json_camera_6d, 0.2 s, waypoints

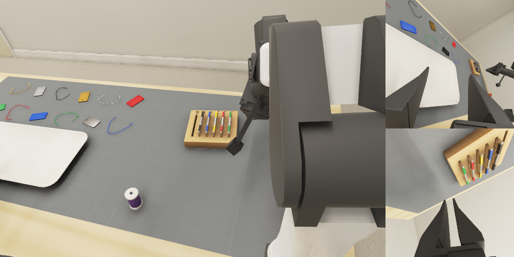R 133 -29 656, 8 10 99, -93 -35 10, 13. L -495 15 659, 72 -30 63, 58 -26 -78, 75. Camera 527, -11 -72 -69
{"right": {"position": [0.133, -0.029, 0.656], "rotation": [-0.356, 0.932, -0.063, -0.932, -0.348, 0.104], "gripper": 0.013}, "left": {"position": [-0.495, 0.015, 0.659], "rotation": [-0.393, -0.919, 0.011, 0.575, -0.256, -0.777], "gripper": 0.075}}

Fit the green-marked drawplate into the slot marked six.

{"right": {"position": [0.117, -0.036, 0.673], "rotation": [-0.184, 0.982, -0.048, -0.973, -0.175, 0.148], "gripper": 0.013}, "left": {"position": [-0.495, 0.015, 0.659], "rotation": [-0.393, -0.919, 0.011, 0.575, -0.256, -0.777], "gripper": 0.075}}
